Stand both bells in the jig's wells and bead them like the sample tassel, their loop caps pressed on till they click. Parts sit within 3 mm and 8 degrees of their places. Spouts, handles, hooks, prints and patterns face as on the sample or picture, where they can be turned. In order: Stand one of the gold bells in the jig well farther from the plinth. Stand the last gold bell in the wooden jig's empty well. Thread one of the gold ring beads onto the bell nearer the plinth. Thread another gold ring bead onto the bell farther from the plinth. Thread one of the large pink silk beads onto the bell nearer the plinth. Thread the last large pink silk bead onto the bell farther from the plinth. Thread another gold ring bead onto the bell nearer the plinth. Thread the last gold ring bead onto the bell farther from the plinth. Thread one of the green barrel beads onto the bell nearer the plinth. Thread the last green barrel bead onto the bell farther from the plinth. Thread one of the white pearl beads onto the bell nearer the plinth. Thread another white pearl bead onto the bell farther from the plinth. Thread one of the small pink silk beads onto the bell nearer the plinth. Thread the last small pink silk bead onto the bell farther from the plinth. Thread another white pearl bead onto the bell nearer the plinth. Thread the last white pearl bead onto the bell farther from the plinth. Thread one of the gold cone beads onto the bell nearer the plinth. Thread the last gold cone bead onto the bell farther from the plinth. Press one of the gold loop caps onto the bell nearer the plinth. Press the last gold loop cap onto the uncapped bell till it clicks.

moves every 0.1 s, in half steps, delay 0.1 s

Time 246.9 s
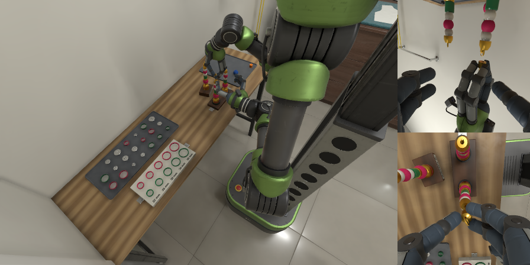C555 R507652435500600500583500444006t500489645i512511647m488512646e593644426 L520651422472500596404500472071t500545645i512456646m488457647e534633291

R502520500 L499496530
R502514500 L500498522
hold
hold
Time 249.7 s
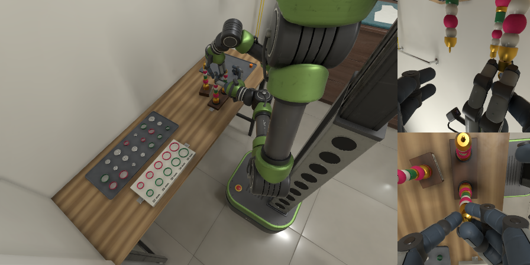C555 R507656436500600500583500445004t500490645i512510647m488511646e595644426 L519650436472501596404499472070t500544646i512456646m488457647e539639303

L505500442t500498500
L504500452t500499500
L503500468t500499500
R502498500
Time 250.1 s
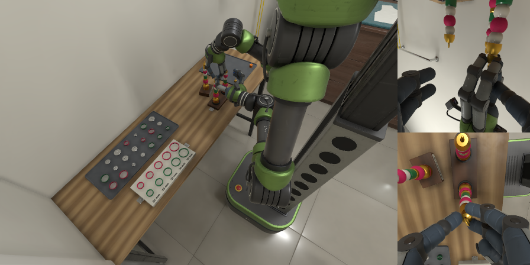C555 R507655436500600500583500445004t500490645i512510647m488511646e595644426 L519650428472500596404500472070t500543646i512456646m488457647e537636296

Lt500502500
hold
hold
hold
R502500500500508500500
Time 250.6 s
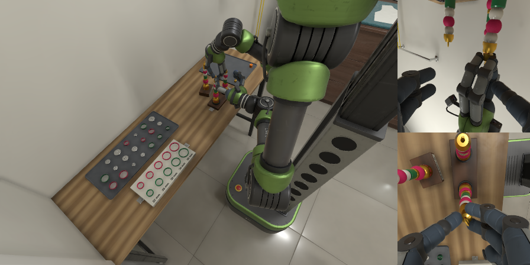C555 R507655436500600500583500444003t500490645i512510647m488510646e595644426 L519650426472500596404500472071t500545646i512456646m488457647e536635294

R502500500500516500500
R502500500500530500500
R504500501500540500500
R504500501500548500500
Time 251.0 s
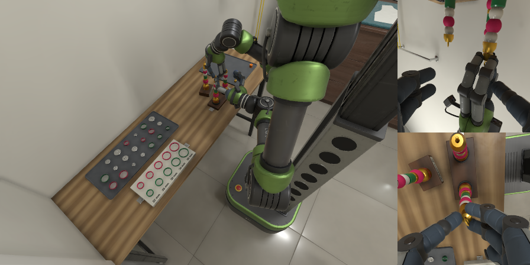C555 R507655436500600500578500437003t500490645i512510647m488510646e595644426 L519650426472500596404500472071t500545646i512456646m488457647e536635294

R504502501500552500500
R504502501500552500500
R502502500500548500500
R502502500500538500500
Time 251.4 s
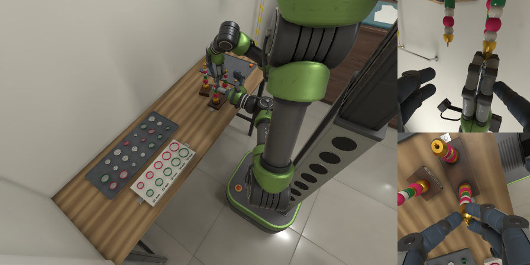C555 R508656436500600500558500419003t500490645i512510647m488510646e592644426 L519650426472500596404500472073t500547646i512456646m488457647e536635294

R502502500500528500500t500503499m500497499
R502502500t500501500i500499500m500499500 Lt500495499
R500504498t500499500i500501500m500501500
Rt500498500i500502500m500502500 Lt500493500
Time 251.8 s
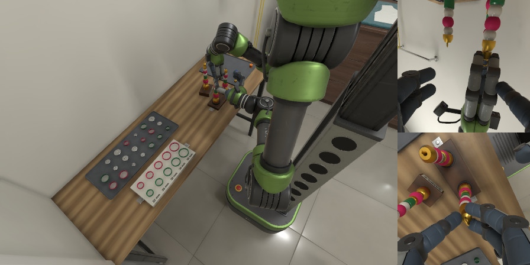C555 R508656436500600500546500411005t500489645i512511647m488511647e590644425 L519650426472500596404500472076t500550645i512456646m488457647e536635294

Rt500497500i500504500m500503500 Lt500492500
Rt500495500i500505500m500504500 Lt500491500
Rt500495500i500506500m500506500 Lt500490500
Rt500496500i500504500m500507500 Lt500490500
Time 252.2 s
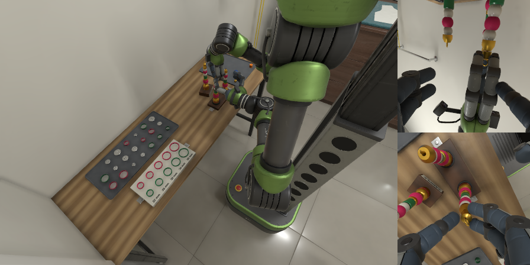C555 R508656436500600499545500411012t500485645i512515647m488514646e590644425 L519650426471500596404500471075t500549645i512456646m488457647e536635294

Rt500497500m500507500 Lt500489500
Lt500489501
R500486498m500506501 L507496493t500489501
R502466498t500501500i500498500m500504501 L508496477t500489501
R511438510502500500500t500502499i500497499m500501500 L508498465
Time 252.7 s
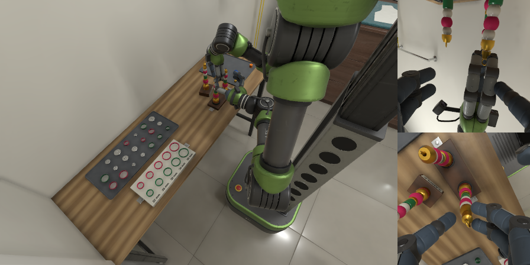C555 R508656436500600499546499411019t500482645i512518647m488517646e590644425 L519650425471500596404500471073t500547645i512456646m488457647e536635294

R522416526502498500500t500501500i500499500m500501501 L507500455t500490500
R544424556502494500500t500502499i500498499m500499500 L504500460t500499500
R566450581500490500500t500508498i500494498m500494499 Lt500506500
R579492600500486498500t500513494i500489496m500489496 Lt500508500
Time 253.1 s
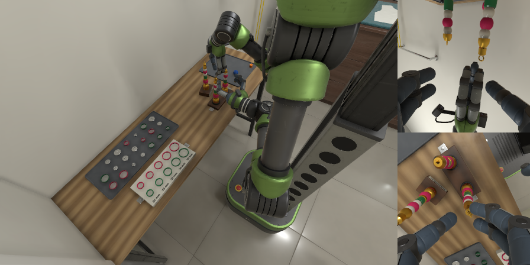C555 R510646439499600500546500411017t500483645i512516646m488519646e587643426 L520650419472500596404500472063t500537646i512456646m488457647e533632289

R584528607500486498500t500498501i500502501m500500501
R579562602502484500500i500505502m500502502
R573584591502484500500m500504502
R564602579502484500500
